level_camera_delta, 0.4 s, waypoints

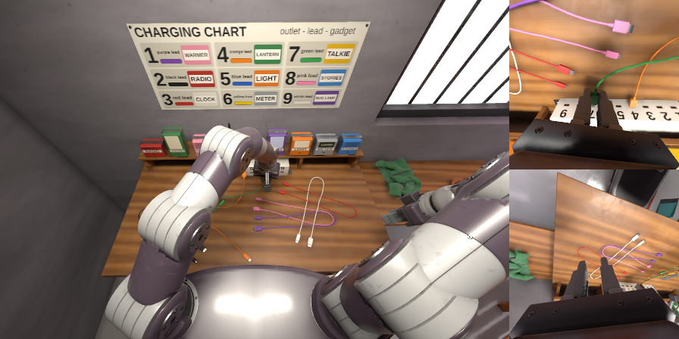R 416 595 280, -21 95 23, -87 -7 -48, 26. L 48 720 509, 4 97 23, -98 0 18, 16. Base. Head 0 52. Camera 1623, 0 79 61, 100 0 0

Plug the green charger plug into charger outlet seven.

R500500500 L510534514499479500484 B500500500
